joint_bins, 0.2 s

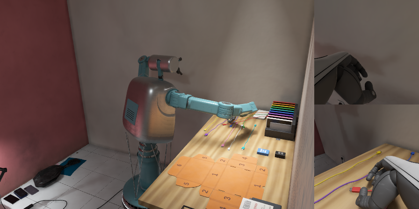R joints 94 59 -90 72 -40 75 139, 521 -286 30, -50 36 -79, 59 81 0, 11, tips 18 29 106, 18 65 108, 6 43 74. L joints 151 57 -102 135 -104 105 -29, 505 271 283, 58 -21 -79, -34 -94 0, 5, tips 18 -32 106, 18 -62 108, 6 -43 74. Torso joints 154. Base. Camera -746 -1542 804, 45 83 -34, 87 -49 -5

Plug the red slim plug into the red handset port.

133 122 130 113 129 139 127 28 128 128 128 128 128 128 128 128 129 128 128 128 128 128 128 128 15 128 128 128 128 128 128 128 128 128 128 128 128 128
